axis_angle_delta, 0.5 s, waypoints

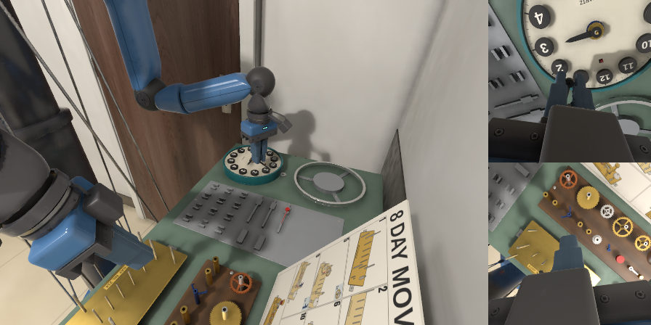R 345 -219 189, 34 31 -89, 67 -74 0, 0. L 400 232 78, 0 -1 -100, 62 79 0, 11. Base. Camera 544 -371 477, -25 79 -56, 96 29 -2

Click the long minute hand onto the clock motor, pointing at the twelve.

right position: 0.0 0.0 0.0
left position: -3.2 5.5 -0.5; rotation: 0.01 0.02 1.00 27.9; gripper: 0.0
base: 0.0 0.0 0.0
